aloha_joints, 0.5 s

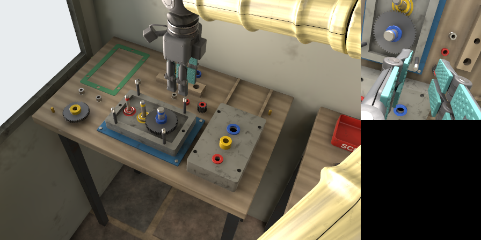R joints 128 43 54 111 -67 -74 -19, 689 -185 142, 0 0 -100, 96 -27 0, 35. Torso joints 536. Camera 116 -295 707, 62 12 -77, 20 -98 0
[2.228, 0.746, 0.946, 1.930, -1.166, -1.288, -0.324, 0.31, 0.536]

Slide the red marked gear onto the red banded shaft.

[2.155, 0.749, 0.907, 1.832, -1.210, -1.256, -0.425, 0.31, 0.536]
